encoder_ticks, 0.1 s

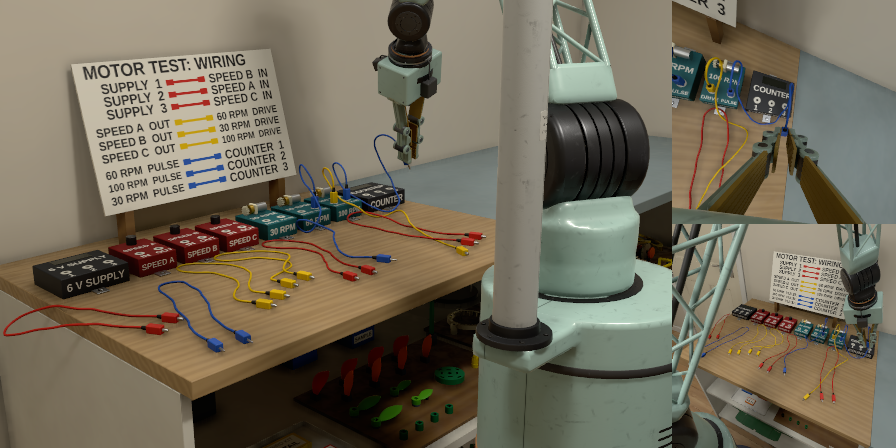R joints 28 27 124 -64 10 32, 664 -390 144, 30 -33 -90, -1 -94 34, 12. Torso joints 47. Camera -522 988 489, 69 -67 -27, -70 -71 -2
2362,2351,3459,1317,2159,2411,12,47

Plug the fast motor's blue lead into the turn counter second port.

2403,2362,3455,1286,2023,2437,0,47
